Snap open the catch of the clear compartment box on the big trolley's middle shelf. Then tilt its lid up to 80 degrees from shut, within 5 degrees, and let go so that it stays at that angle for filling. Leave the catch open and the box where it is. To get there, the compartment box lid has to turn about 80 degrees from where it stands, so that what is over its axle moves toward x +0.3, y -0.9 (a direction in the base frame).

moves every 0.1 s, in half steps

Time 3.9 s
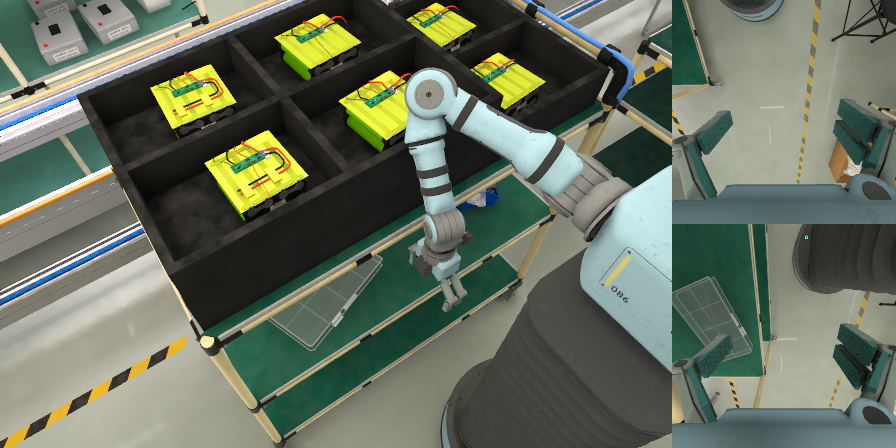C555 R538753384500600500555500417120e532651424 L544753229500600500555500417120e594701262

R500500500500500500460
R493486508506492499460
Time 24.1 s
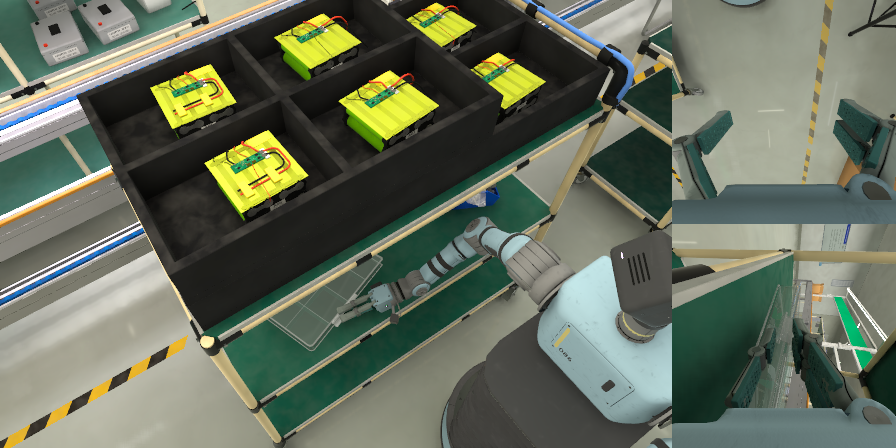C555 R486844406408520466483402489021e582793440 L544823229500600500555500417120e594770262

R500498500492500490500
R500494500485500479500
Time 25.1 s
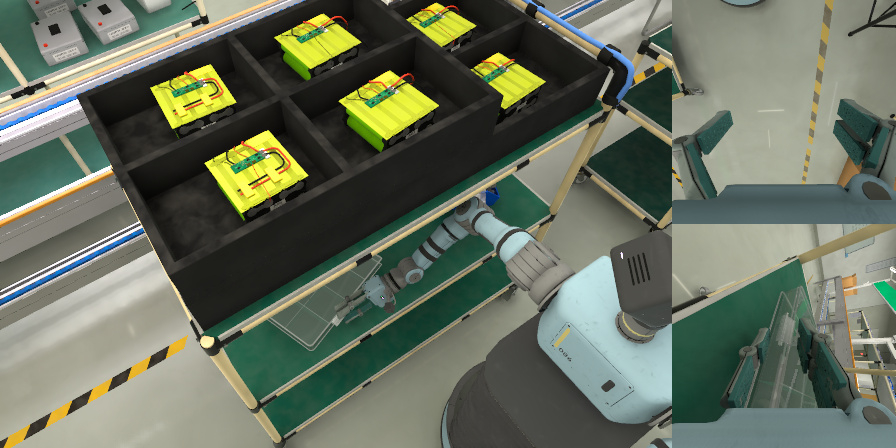C555 R486842406417539460454412510036e575780448 L544823229500600500555500417120e594770262

hold
R500498500
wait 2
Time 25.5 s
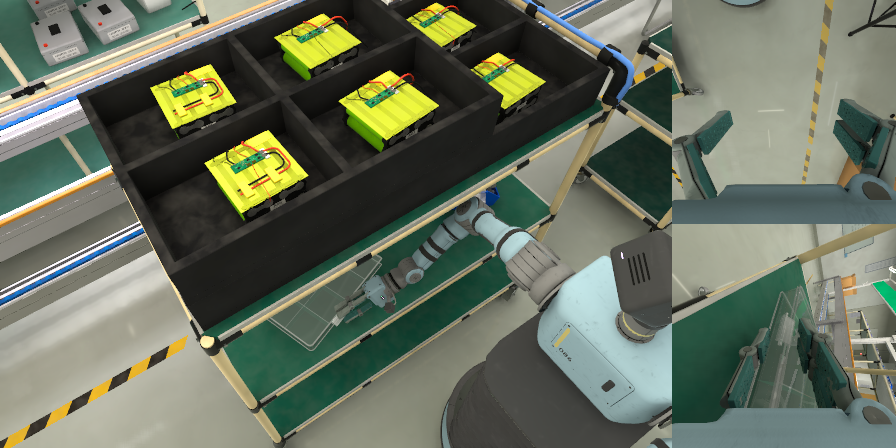C555 R486842406417539460454412510036e575780448 L544823229500600500555500417120e594770262

R498502502509500512497
R497504503518498525500
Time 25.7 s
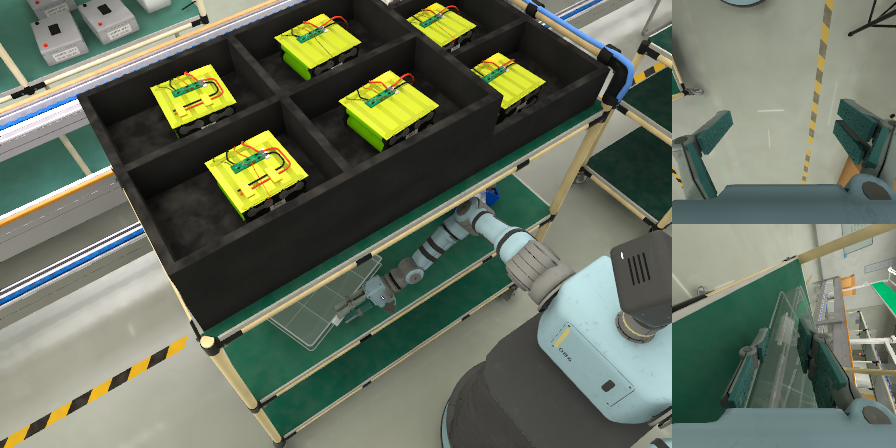C555 R486842406416537460456410508036e576781448 L544823229500600500555500417120e594770262

R498506502523500532500
R500506502523500532500
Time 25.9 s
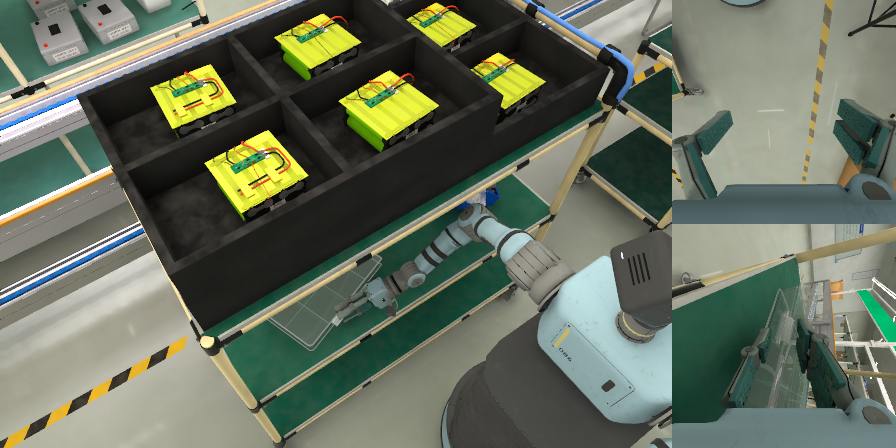C555 R485842407413532462464407503033e578786445 L544823229500600500555500417120e594770262

R500506502523500532500
R500504500521500530500
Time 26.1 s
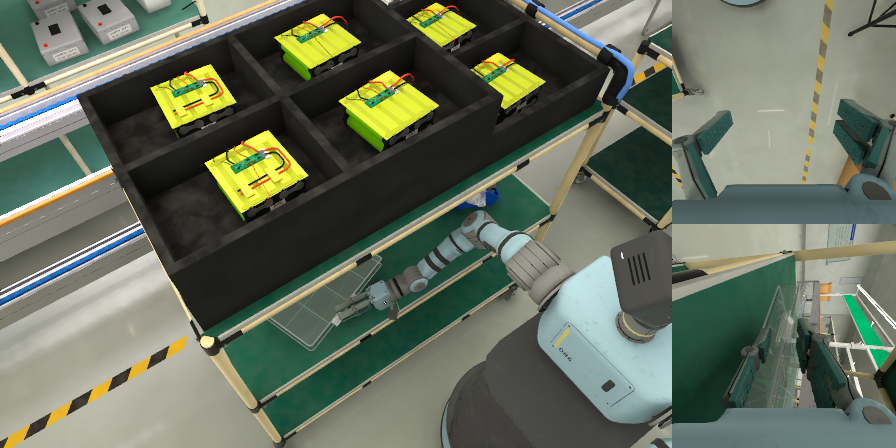C555 R485843407410525465475403494033e581790442 L544823229500600500555500417120e594770262

R500502500512500520500
hold
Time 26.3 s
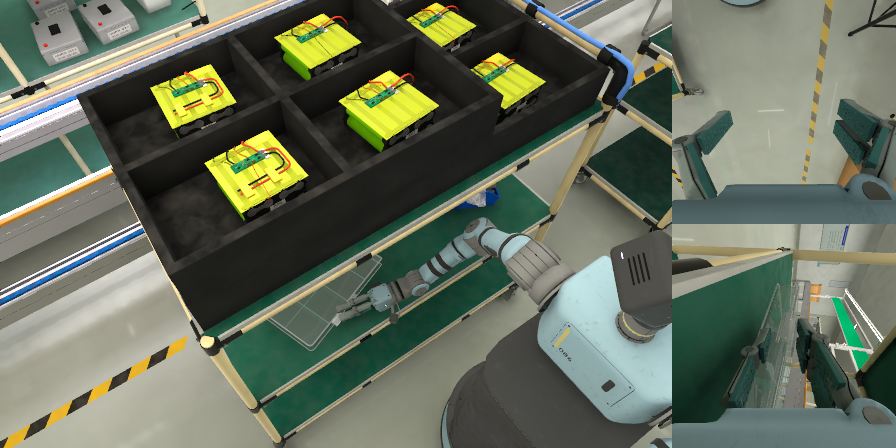C555 R486843407408519466485402487033e582793440 L544823229500600500555500417120e594770262

R500500500
R500500500500500500476
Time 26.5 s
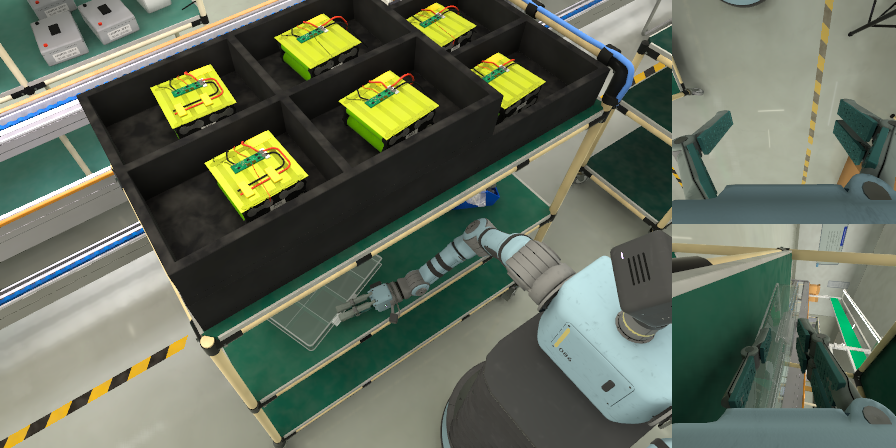C555 R485843407408518466486402487033e582793440 L544823229500600500555500417120e594770262

hold
hold
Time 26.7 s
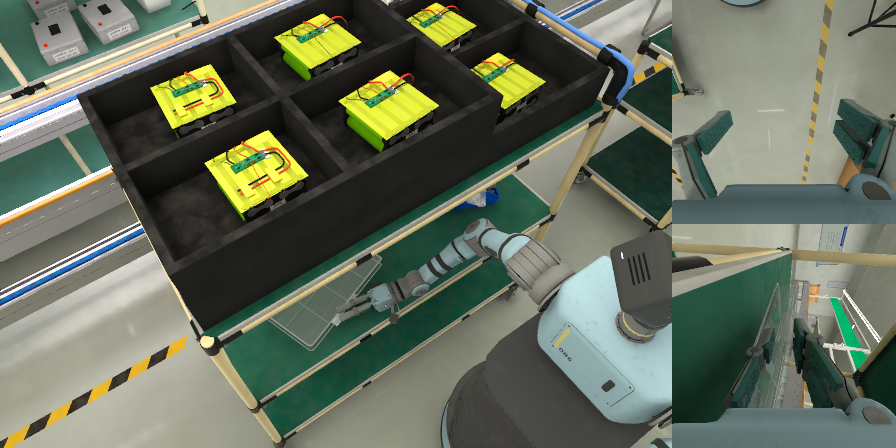C555 R485843407408518466486402487021e582793440 L544823229500600500555500417120e594770262

hold
R500498500497502497500
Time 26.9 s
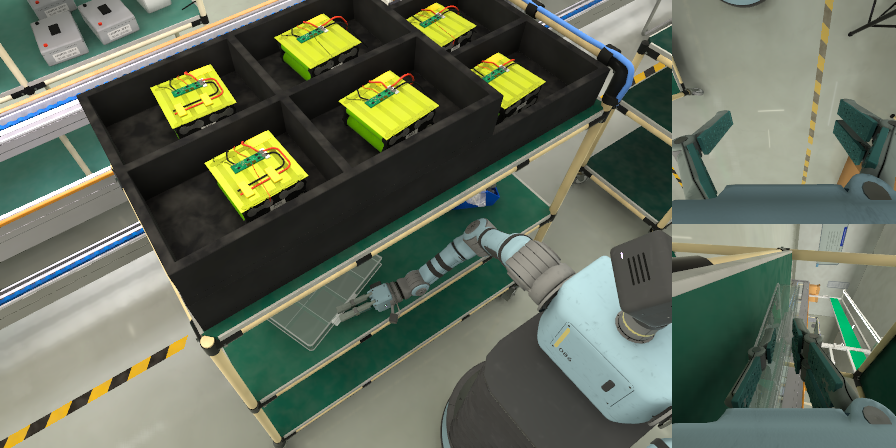C555 R485843407408517466486402487020e582793440 L544823229500600500555500417120e594770262

R500496500491502486500
R500494500482500475500
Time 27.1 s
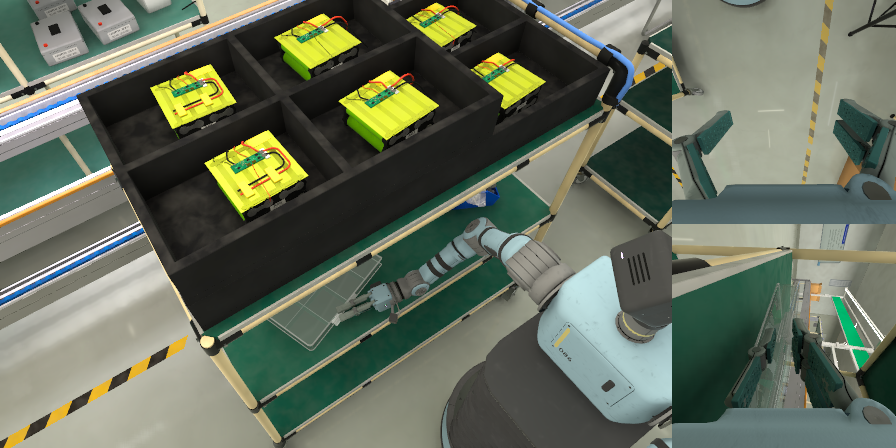C555 R485843407408520466483402489021e581792441 L544823229500600500555500417120e594770262

R500494500479498470500
R500494500477498468500
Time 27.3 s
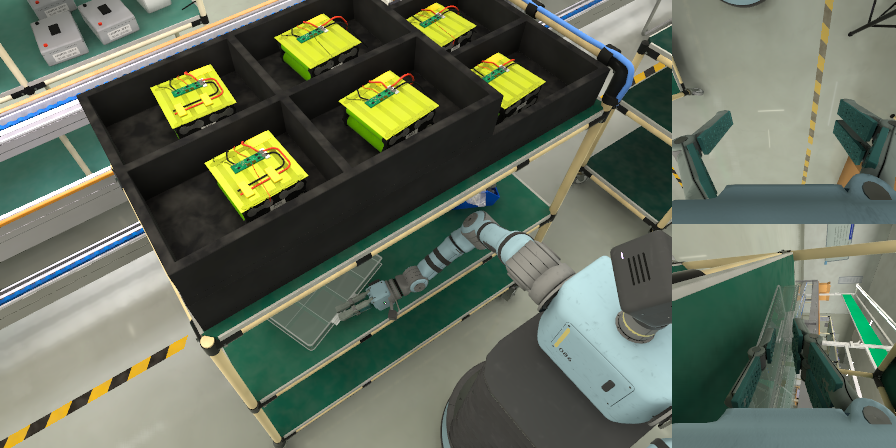C555 R485843407410525465476403495021e580788444 L544823229500600500555500417120e594770262

R500494500479500468500
R500496500479500468500
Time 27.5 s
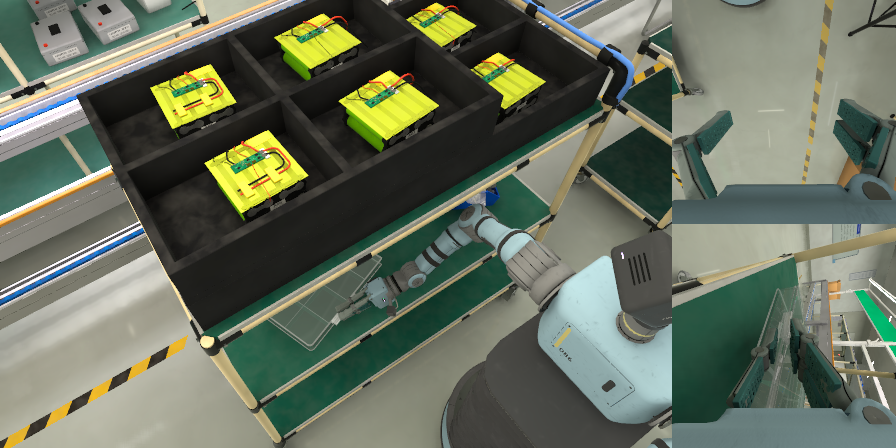C555 R485842407413531462466406502015e577784447 L544823229500600500555500417120e594770262

R498496500482500471500
R498498500485500477500
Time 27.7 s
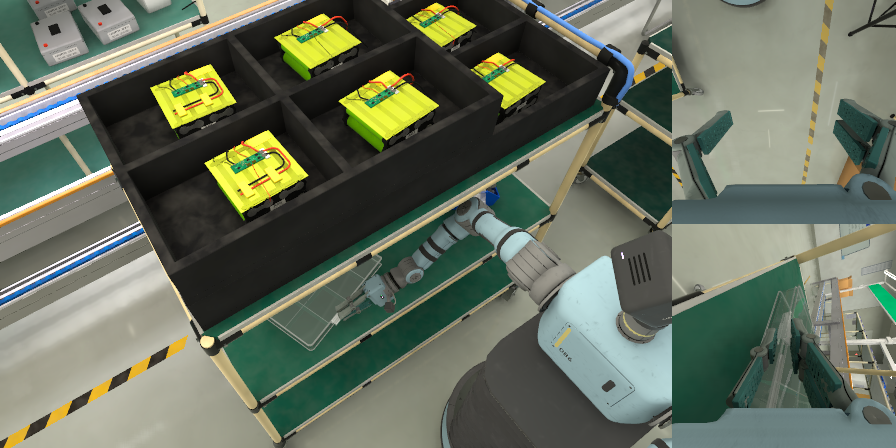C555 R485841407417538459455412510017e575779449 L544823229500600500555500417120e594770262

R498500500490500484500
R498500500494500489518
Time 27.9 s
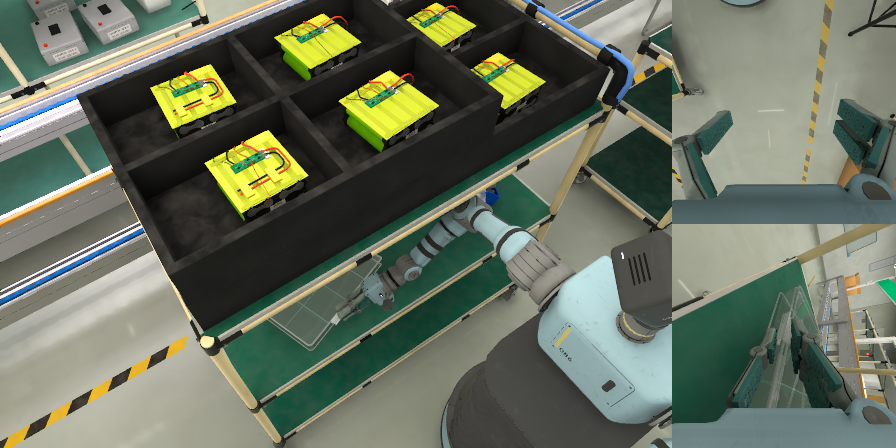C555 R485841407419541458450414513017e573778449 L544823229500600500555500417120e594770262

hold
hold
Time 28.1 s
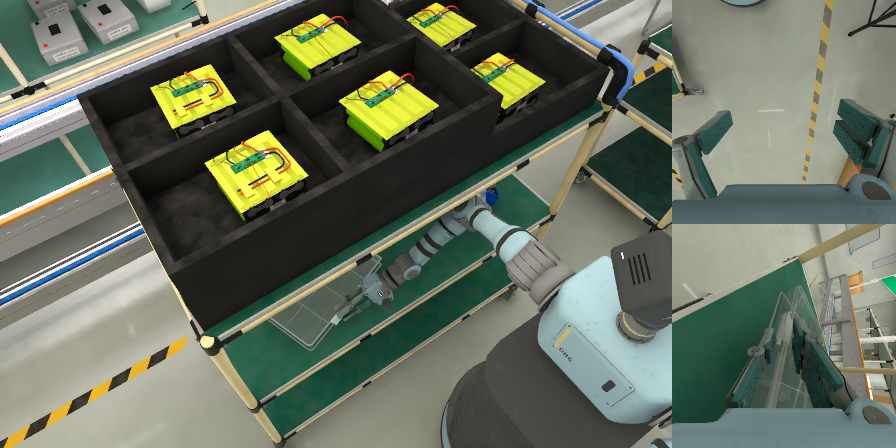C555 R485841407420542458448416514028e572777450 L544823229500600500555500417120e594770262

hold
hold
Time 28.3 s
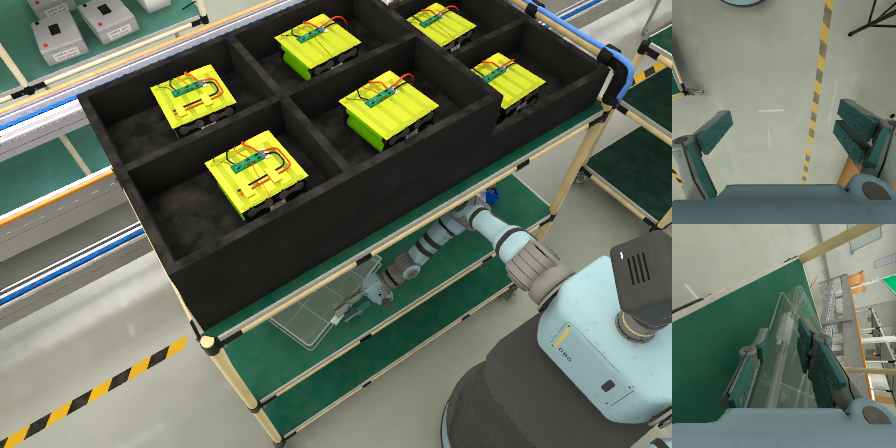C555 R485841407420542457448416514035e572777450 L544823229500600500555500417120e594770262

hold
R494492491509500512500
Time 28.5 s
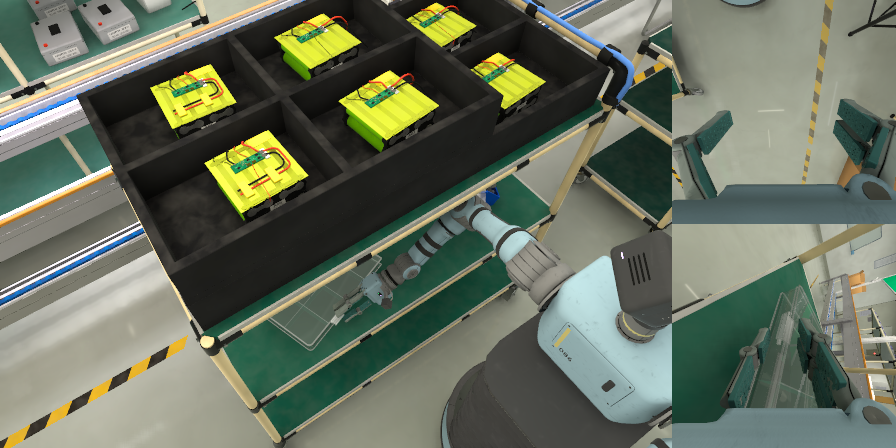C555 R485841407420542457448416514035e572777450 L544823229500600500555500417120e594770262

R490486484518500525500
R495478485521504532500
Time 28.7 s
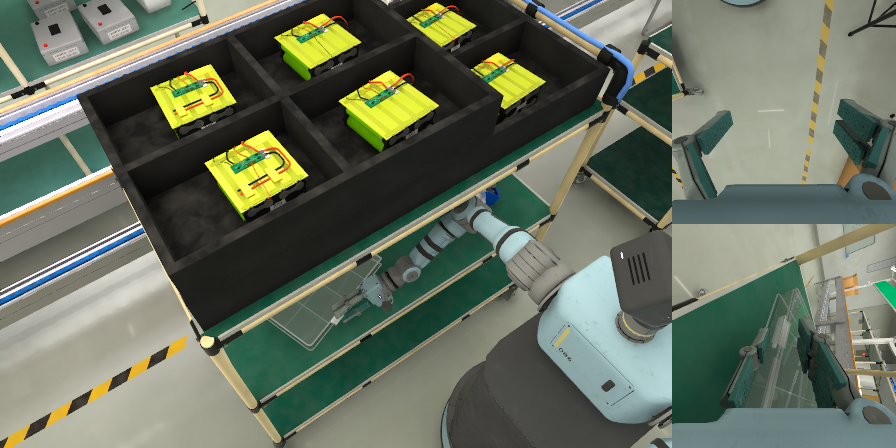C555 R484840405417538460455411509035e574779449 L544823229500600500555500417120e594770262

R500468492520506535500
R503454495516510535500
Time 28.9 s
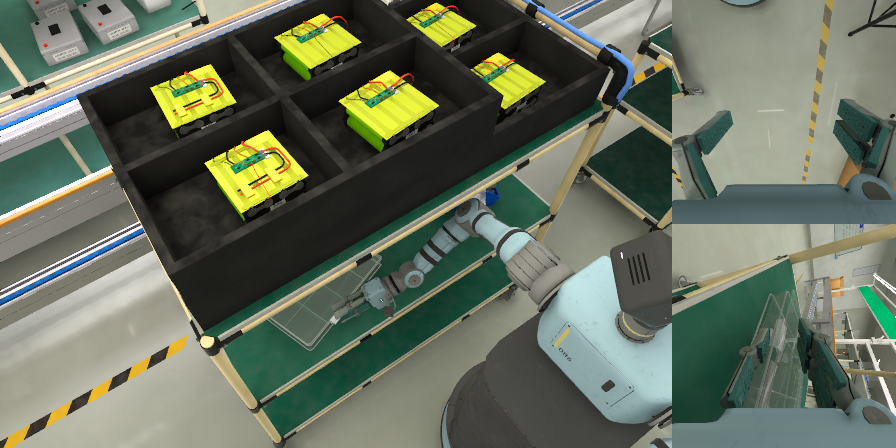C555 R484838405413533463463407505036e576782448 L544823229500600500555500417120e594770262

R502442498511512534500
R495430503507516533500
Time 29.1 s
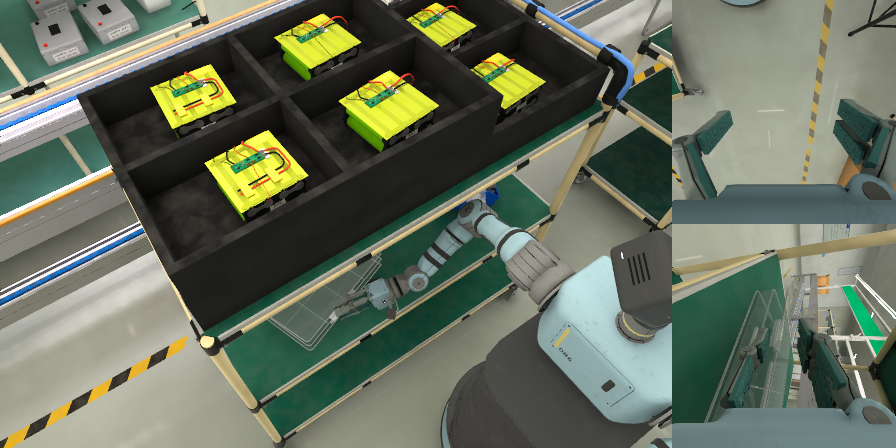C555 R484833404408524468474403501036e578782448 L544823229500600500555500417120e594770262

R487418507505518534500
R478414513501520533500
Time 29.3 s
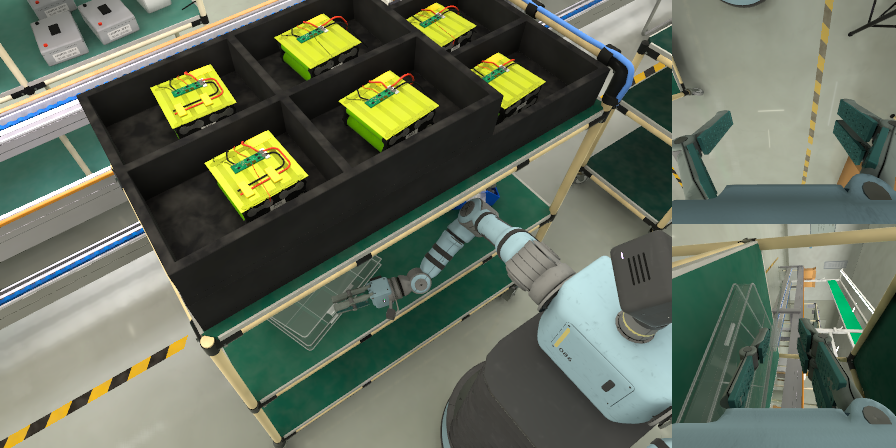C555 R483823405404512476488401499036e578781448 L544823229500600500555500417120e594770262

R469410519498520531500
R462412524496520529500
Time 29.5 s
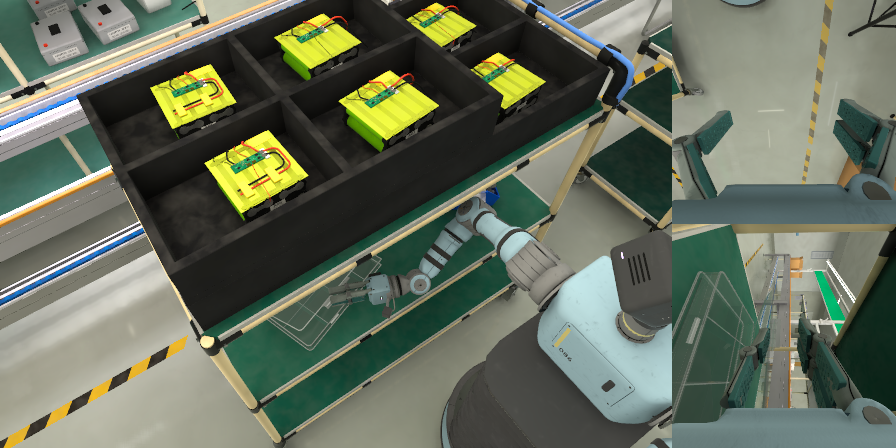C555 R480814407402502483498400500036e575780449 L544823229500600500555500417120e594770262

R455418528496522529500
R448426534497522525500
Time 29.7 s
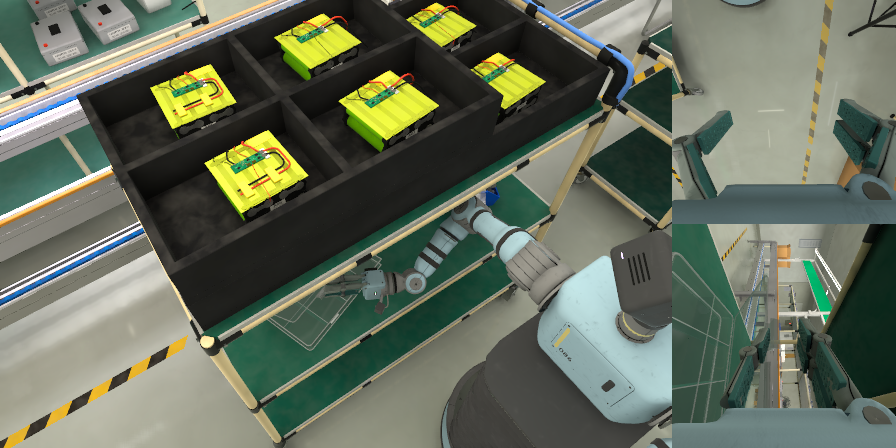C555 R476806410401493490507400501035e572779448 L544823229500600500555500417120e594770262

R442430537499522523500
R441440539499520515500
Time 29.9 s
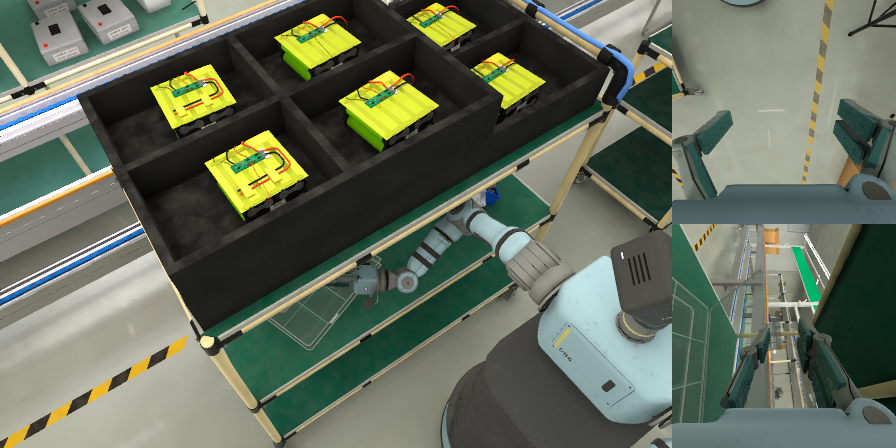C555 R470799414401485498515401500035e569779447 L544823229500600500555500417120e594770262

R439450540499520506500
R442460537500518502500
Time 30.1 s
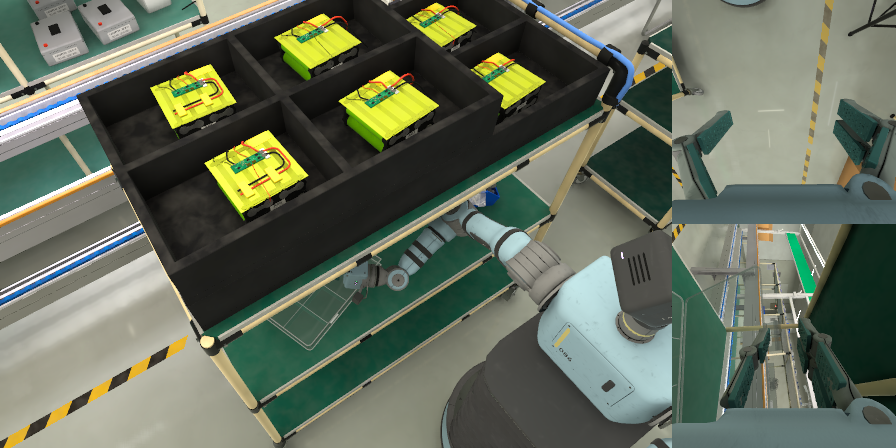C555 R463794418402483504517401499035e565778446 L544823229500600500555500417120e594770262

R444466536500516502500
R452474533500514500500
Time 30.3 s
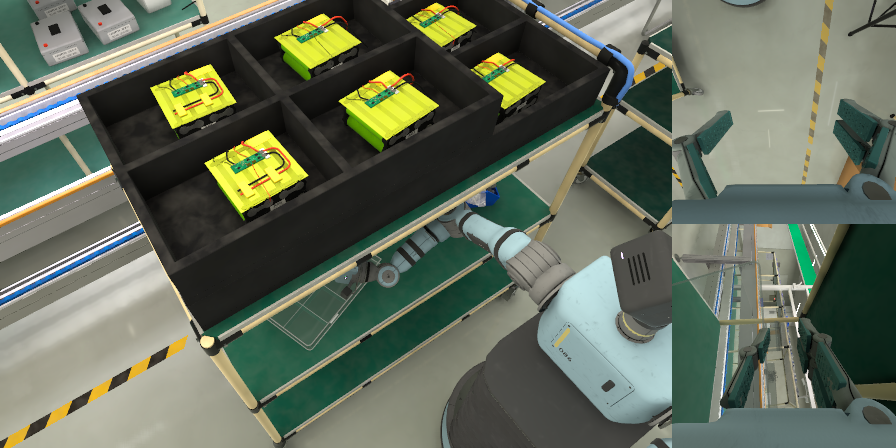C555 R458791422402483510517401498035e562777445 L544823229500600500555500417120e594770262

R461482527500512500500
R469488519
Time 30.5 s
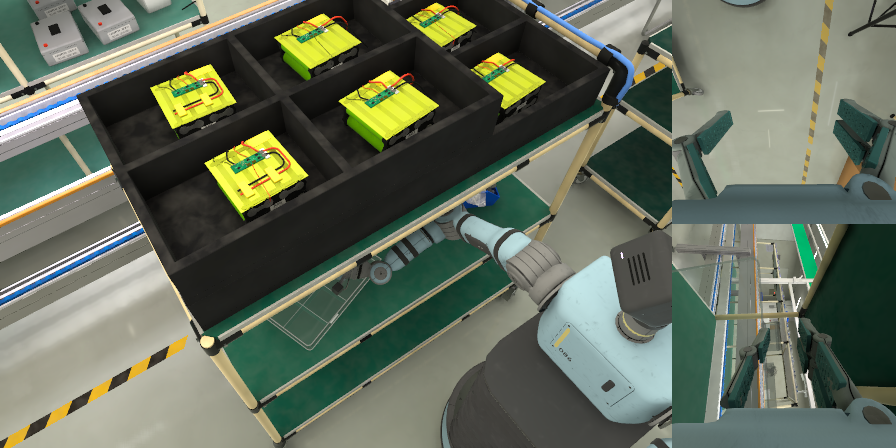C555 R453789425402483514517401497035e560778443 L544823229500600500555500417120e594770262

R479492515498504502500
R486494509
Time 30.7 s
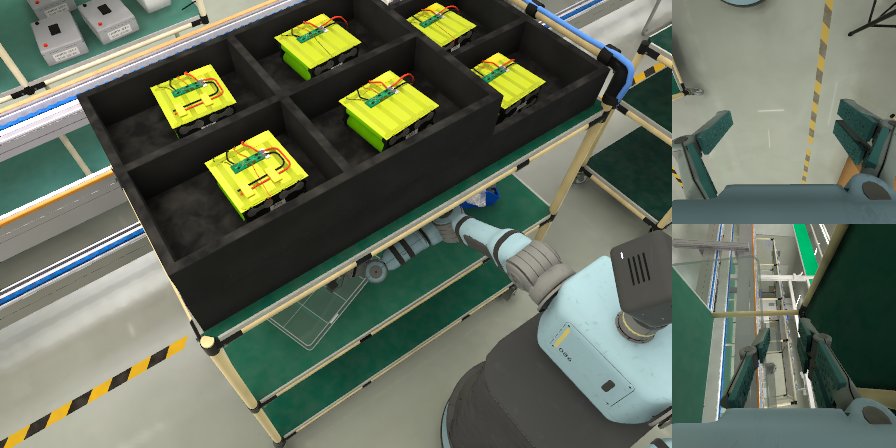C555 R451788427403483515517402497035e559779442 L544823229500600500555500417120e594770262

R491496506500502500500
R497498503
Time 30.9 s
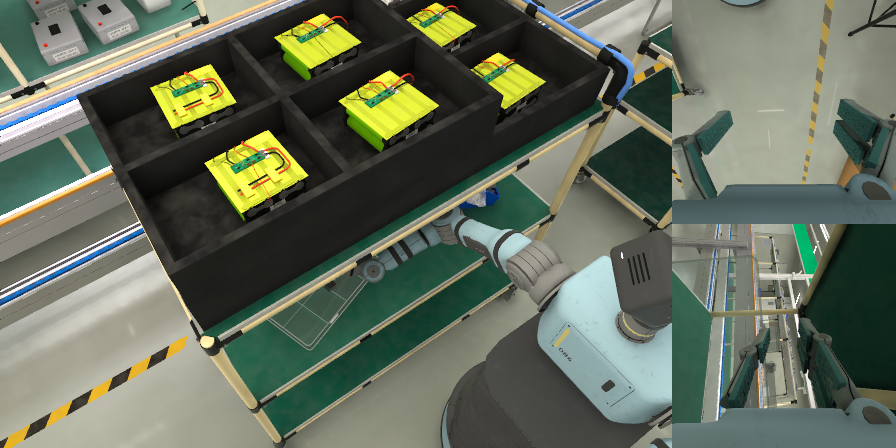C555 R450788427403482516517402497035e558779441 L544823229500600500555500417120e594770262

hold
hold
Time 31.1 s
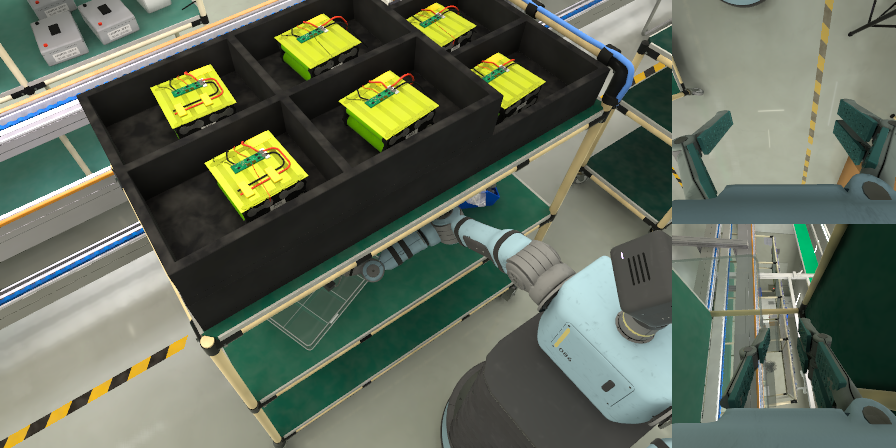C555 R450788428403483516517402497035e558779441 L544823229500600500555500417120e594770262

R509500494
R522502487
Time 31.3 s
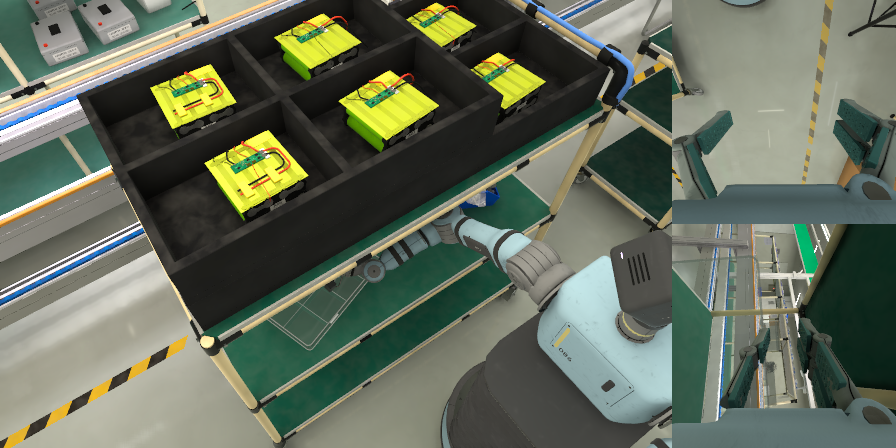C555 R451788427403483516517402497035e558779442 L544823229500600500555500417120e594770262

R541502481
R559502477500500500519
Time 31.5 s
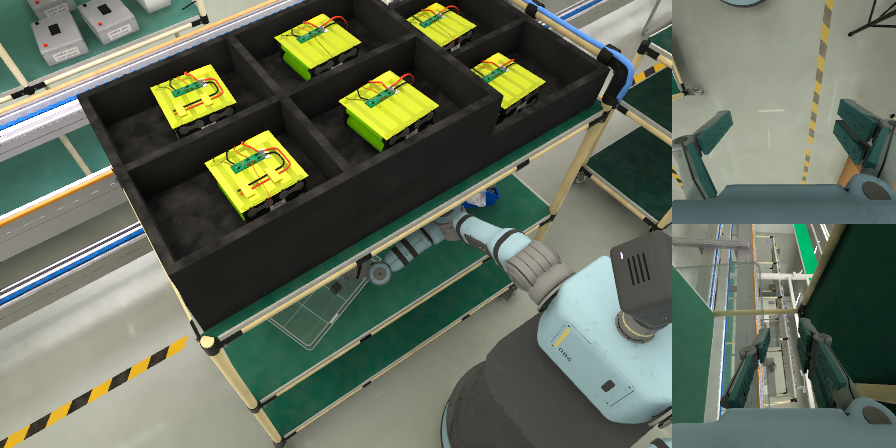C555 R456788425403483516517401497035e560778443 L544823229500600500555500417120e594770262

R572504474
R583506476500500502540
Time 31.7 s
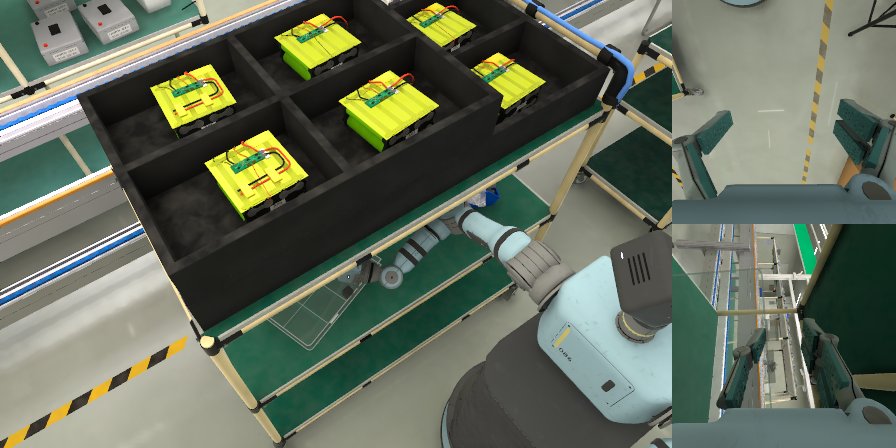C555 R462789422403483516516401497046e562775446 L544823229500600500555500417120e594770262

R585508478500500502534
R584508480500500502536
